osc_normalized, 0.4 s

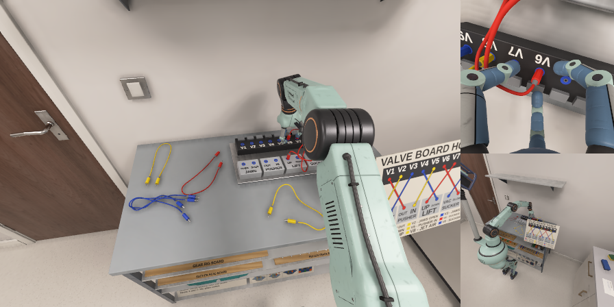R 674 -124 933, 7 -23 -97, 27 94 -21, 51, tips 0 -34 147, 28 17 147, -28 16 147. Base. Camera 51 202 1523, 67 -7 -73, -10 -99 0

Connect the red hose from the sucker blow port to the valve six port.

[-0.034, 0.004, 0.372, 0.123, 0.039, -0.012, 0.22, 0.000, 0.000, 0.006, 0.000, 0.000, 0.000, 0.017, -0.014, -0.001, 0.000, 0.000, 0.000]
